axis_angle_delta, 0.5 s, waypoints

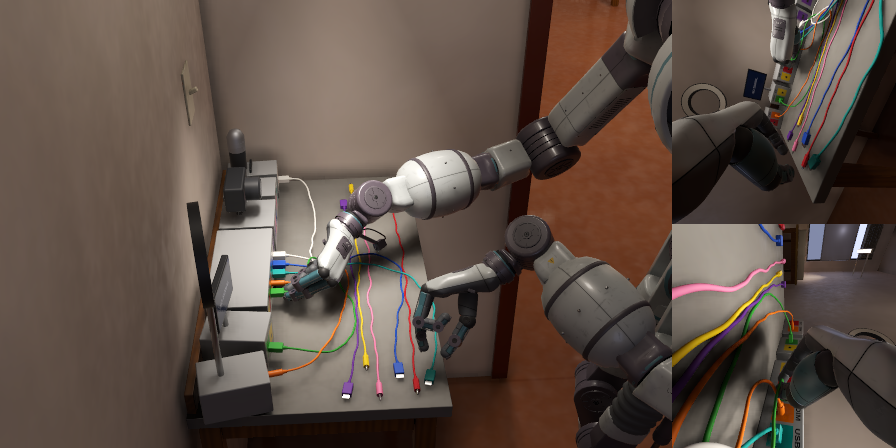R 720 61 40, 80 28 -53, -24 96 13, 0, tips 23 47 152, 25 68 154, 9 56 80. L 404 213 79, 16 62 -76, -99 8 -15, 9, tips 21 -37 153, 23 -79 155, 9 -55 93. Base. Camera 327 1274 1084, 19 -80 -57, -98 -21 -4

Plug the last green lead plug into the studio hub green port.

right position: 0.4 0.0 0.2; rotation: 0.40 -0.59 -0.70 0.7; thumb: -0.1 0.4 -0.1; index: 0.0 -0.2 0.0; middle: 0.0 -0.1 0.4
left position: 0.2 0.0 -0.2; rotation: -0.09 1.00 -0.02 0.2; gripper: 0.9; thumb: 0.0 -0.1 0.0; index: 0.0 0.0 0.0; middle: 0.0 0.0 0.0
base: 0.0 0.0 0.0
